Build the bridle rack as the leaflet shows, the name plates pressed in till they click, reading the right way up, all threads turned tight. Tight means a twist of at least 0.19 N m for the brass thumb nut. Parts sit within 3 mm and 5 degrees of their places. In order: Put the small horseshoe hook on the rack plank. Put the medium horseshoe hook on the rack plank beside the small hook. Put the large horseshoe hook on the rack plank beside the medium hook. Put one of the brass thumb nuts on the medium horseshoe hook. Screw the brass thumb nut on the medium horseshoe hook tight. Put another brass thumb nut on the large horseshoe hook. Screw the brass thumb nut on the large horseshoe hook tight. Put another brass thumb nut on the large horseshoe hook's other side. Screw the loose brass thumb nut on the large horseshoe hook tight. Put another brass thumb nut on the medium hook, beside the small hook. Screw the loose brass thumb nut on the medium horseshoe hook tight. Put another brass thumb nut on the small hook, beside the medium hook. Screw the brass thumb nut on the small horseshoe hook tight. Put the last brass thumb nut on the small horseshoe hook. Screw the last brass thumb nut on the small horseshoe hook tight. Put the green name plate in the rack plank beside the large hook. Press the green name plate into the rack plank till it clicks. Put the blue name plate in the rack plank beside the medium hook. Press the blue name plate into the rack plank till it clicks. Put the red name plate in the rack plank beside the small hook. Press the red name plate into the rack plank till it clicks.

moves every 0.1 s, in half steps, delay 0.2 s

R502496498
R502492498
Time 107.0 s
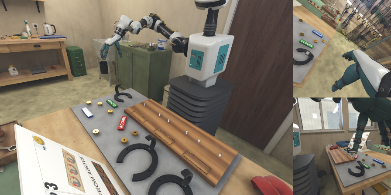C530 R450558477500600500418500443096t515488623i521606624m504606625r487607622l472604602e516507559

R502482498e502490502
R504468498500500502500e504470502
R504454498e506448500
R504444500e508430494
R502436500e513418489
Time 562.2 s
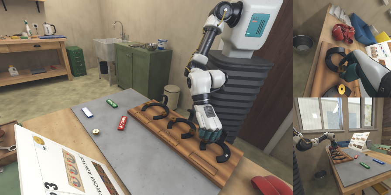C530 R564599346500600500529500404008t508530624i520561626m506545569r490542562l478541556e575565444

Rt503498500i499501500
Rt501496500i499504500
Rt499496500i501503500
Rt494499500i506501500
Rt488503500i511497500
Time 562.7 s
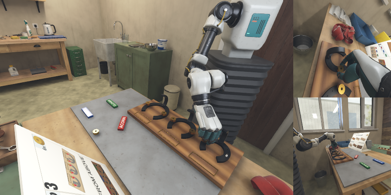C530 R564599346500600500529500404013t514527624i516564626m506545569r490542562l478541556e575565444

Rt486507500i512494500
Rt491508499i509492499
Rt499508500i502492499
Rt506509499i496490498
Rt508510499i493490497
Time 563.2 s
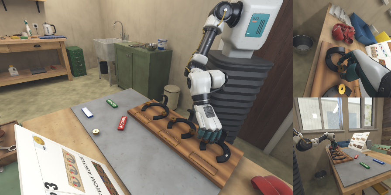C530 R564599346500600500529500404007t500531624i529560626m506545569r490542562l478541556e575565444

Rt509506500i495492498
Ri495493497
Rt509506499
Rt510506499i495494497
Rt511506498i494493497
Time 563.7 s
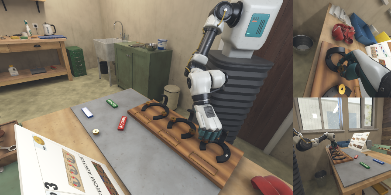C530 R564599346500600500529500404002t502534624i527557626m506545569r490542562l478541556e575565444

Rt512507498i494493497
Rt511508497i494492496
Rt510509497i495491497
Rt509510497
Rt504500500i498500500
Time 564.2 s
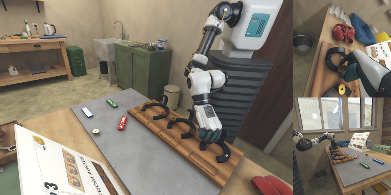C530 R564599346500600500529500404009t509530624i520562626m506545569r490542562l478541556e575565444

Rt502497500i500503500
Rt500496499i501503499
Rt495497499i504502499
Rt490501500i509499500
Rt486505500i512495500
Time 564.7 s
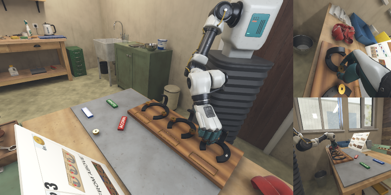C530 R564599346500600500529500404013t514527624i516565626m506545569r490542562l478541556e575565444

Rt488508500i511493500
Rt495508500i505492500
Rt503509500i498491499
Rt508510499i494489497
Rt509506500i494492498
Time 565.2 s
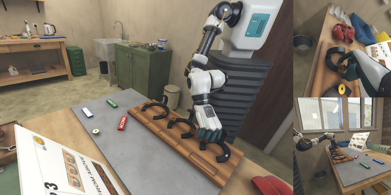C530 R564599346500600500529500404005t499532624i530559626m506545569r490542562l478541556e575565444

Rt509506499
Rt509505499i495493497
Rt510506499i495493497
Rt511506498i495493496
Rt511507498i494493496
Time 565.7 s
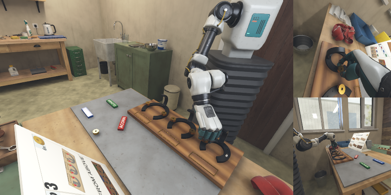C530 R564599346500600500529500404003t502534624i526558626m506545569r490542562l478541556e575565444

Rt511508498
Rt511509498i495491497
Ri497490497
Rt505500500i497500500
Rt503497499i499502499
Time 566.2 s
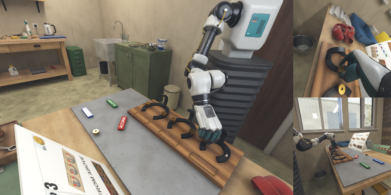C530 R564599346500600500529500404009t510529624i519562626m506545569r490542562l478541556e575565444

Rt501496499i499503499
Rt498497499i502502499
Rt492499500i507500500
Rt488504500i512496500
Rt487507500i512493500
